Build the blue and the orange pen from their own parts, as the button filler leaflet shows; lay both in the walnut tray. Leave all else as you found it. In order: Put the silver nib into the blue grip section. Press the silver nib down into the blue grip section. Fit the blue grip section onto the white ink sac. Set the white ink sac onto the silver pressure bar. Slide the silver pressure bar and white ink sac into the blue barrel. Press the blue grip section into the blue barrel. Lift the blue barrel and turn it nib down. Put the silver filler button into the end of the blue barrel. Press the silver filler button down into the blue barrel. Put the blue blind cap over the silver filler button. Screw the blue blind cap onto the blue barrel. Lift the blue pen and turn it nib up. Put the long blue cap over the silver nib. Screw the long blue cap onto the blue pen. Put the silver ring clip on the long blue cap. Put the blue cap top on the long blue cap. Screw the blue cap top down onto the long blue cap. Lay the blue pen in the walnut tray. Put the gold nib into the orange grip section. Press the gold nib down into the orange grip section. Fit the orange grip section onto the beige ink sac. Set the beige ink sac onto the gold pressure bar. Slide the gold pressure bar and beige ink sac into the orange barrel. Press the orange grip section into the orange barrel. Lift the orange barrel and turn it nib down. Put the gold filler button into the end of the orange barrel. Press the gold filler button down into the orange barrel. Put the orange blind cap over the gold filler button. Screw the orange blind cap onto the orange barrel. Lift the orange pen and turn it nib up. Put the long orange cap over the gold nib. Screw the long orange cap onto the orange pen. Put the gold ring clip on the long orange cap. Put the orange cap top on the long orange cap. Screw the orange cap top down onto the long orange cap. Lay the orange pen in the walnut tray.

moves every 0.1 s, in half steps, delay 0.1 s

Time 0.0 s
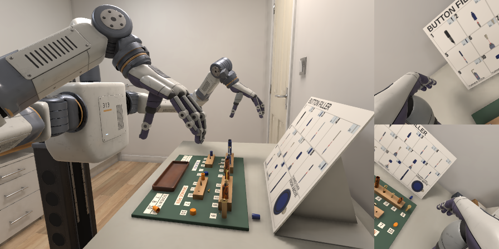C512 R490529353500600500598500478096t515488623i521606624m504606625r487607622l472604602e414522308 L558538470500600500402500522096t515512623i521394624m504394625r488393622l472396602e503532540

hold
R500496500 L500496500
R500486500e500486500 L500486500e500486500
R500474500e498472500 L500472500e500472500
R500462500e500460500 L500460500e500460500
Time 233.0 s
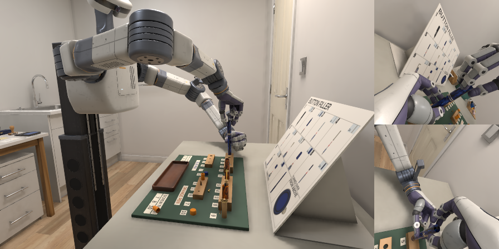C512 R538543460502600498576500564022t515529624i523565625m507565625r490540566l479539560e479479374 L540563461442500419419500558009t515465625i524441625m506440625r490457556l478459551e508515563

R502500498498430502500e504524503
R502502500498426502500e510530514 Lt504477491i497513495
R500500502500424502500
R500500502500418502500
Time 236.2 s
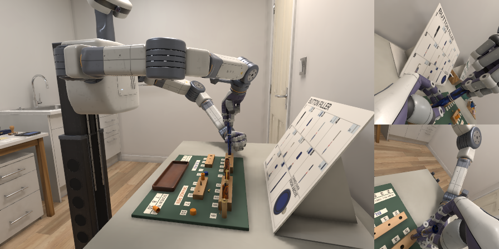C512 R539544460502600497489503599009t514532624i524556626m507555625r490540559l479540553e485489383 L540563461442500419419500558009t515465625i524441625m506441625r490457556l478459551e508515563

R498500502504584499500 Le502500498
R498498502502572498500e484430486
R500498502502566498500t503512497r500501499l500501499
R500502500502566498500e496440512
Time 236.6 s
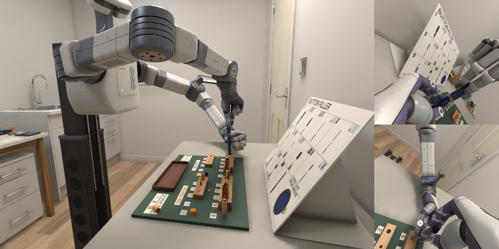C512 R538543460502600498552501585009t514532624i524556626m507555625r490541557l478541552e479474375 L540563461441500419419500559009t515465625i524442625m506441625r490457556l478459551e508515563

R500500500502564498500
R498500502502562500500r499501499e507468523
R500502502502568500500
R502500500500582498500
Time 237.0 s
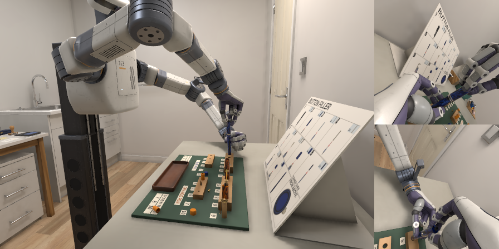C512 R538544460502600498582499558009t514532625i524556626m507555625r490542556l478542551e480467378 L540563461441500419419500559009t515465625i524442625m506441625r490457556l478459551e508515563

R502500500500592498500e527502548
R500500502502600498500
R500500502502604498500e537502582
R500500502500606498500
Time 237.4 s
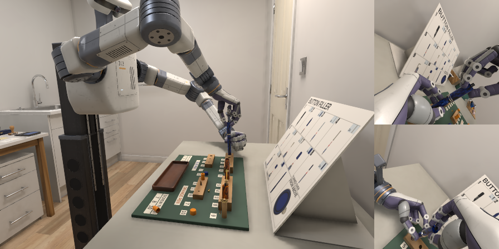C512 R539544460502600499600498498009t515532625i524556626m507555625r490542556l478542551e485467387 L540563461442500419419500558009t515465625i524442625m506441625r490457556l478459551e508515563

R500500502500606498500
R498500502500606500500e528522587
R498500502500598500500t502508498i499494498m499497498
R498500502500558500500t501502500i500498500m500499500
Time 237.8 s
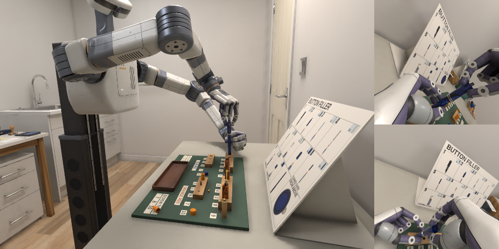C512 R539543460503600498565497424009t515532625i524556626m507555625r490542556l478542551e492471408 L540563461442500419419500558009t515465625i524442625m506441625r490457556l478459551e508515563

R496500501500522502500t500499500i500501500m500501500
R496500499500504502500t500497500i500503500m501504500
Rt500495499i500507499m500507499r500500501
Rt500495499i500509499m500510499r500498503l500499501
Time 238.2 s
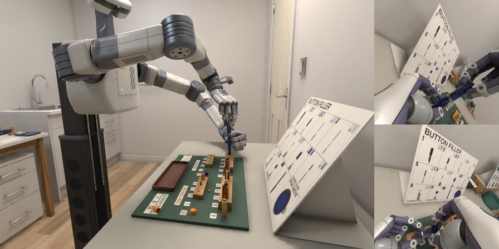C512 R538543460503600498551497414013t514530625i524558626m507557626r490542556l478542551e493472410 L540563461442500419419500558009t515465625i524442625m506441625r490457556l478459551e508515563

Rt500499500r500498506l501498505
Rt500502500i499502500m500503500r500499504
R500500498500490500500r500500503
R500500498500452502500r500500502l500499504e491482466 Lt505477491m500511494
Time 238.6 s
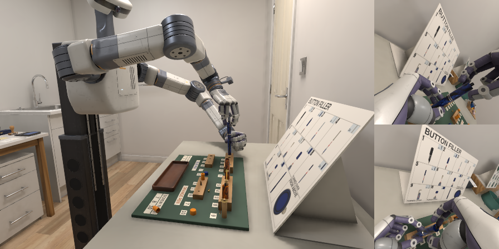C512 R538544460502600498551497414024t515528624i524566625m507566625r490540561l479540555e493472410 L540563461442500419419500558009t515465625i524442625m506441625r490457556l478459551e508515563

R500500498498412502500r500500502
R500500500498394502500r500500502l500500503e474474417
R498500500498390502500r500500502
R498498500498388502500r500500502e465492410
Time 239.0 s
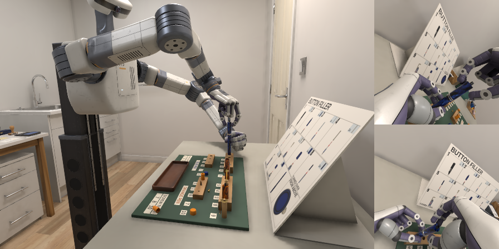C512 R539544460502600497591497460022t515529624i523565625m507566625r490540564l478539559e488467395 L540563461442500419419500558009t516465625i524442625m507441624r490457556l478459551e508515563

R500500500498390502500r500500502
R500500500500400502500e465496432 Lm498509495
R500502500499408504500e472484456
R502498500500434502500
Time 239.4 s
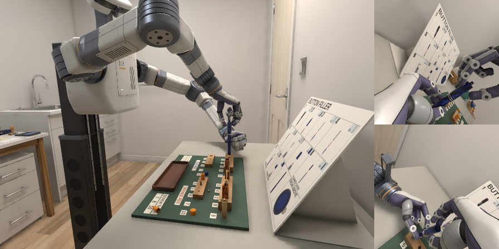C512 R538544460502600497594499534022t515529624i523565625m507566625r490540566l478539559e481466381 L540563461442500419419500558009t516465625i524442625m506441624r490457556l478459551e508515563

R502496500502468500500e491488491
R500500500502492500500
hold
hold
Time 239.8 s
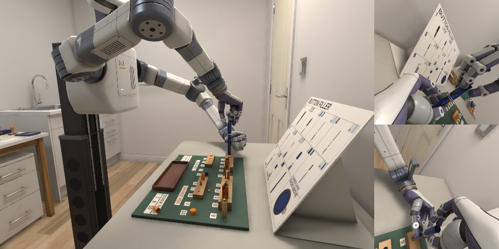C512 R538543460502600498584499554022t515529624i523565625m507566625r490540566l478539559e480464380 L540563461442500419419500558009t516465625i524442625m506441624r490457556l478459551e508515563

R502500498502492502500
R507500497501476506500
R507500497501460506500 Lt503477491m500509496
R504500499502448502500e497544477
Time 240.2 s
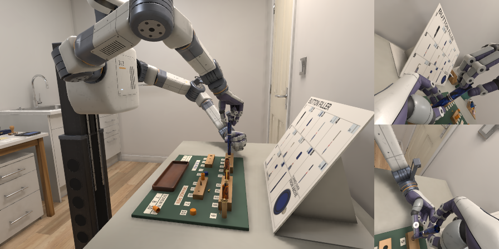C512 R539544460501600498580501560022t515529624i523565625m507565625r490540566l478539559e480464379 L540563461442500419419500558009t516465625i524442625m506441624r490457556l478459551e508515563

R502500500502440500500e500576474
R500500498502436500500e503590480
R500500498500428500500
R500500498500420500500
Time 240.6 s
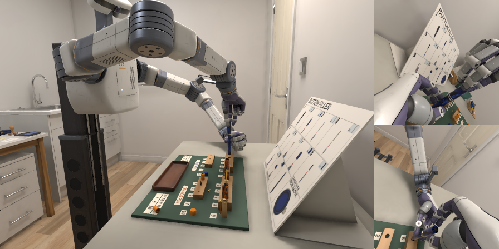C512 R539543460499600499549501587022t515529624i523565625m507565625r490540566l478539559e480478375 L540563461442500419419500558009t516465625i524442625m506441624r490457556l478459551e508515563

R500502502500412500500
R500502502500400500500e537538566
R500500502500390500500
R502498502502388500500
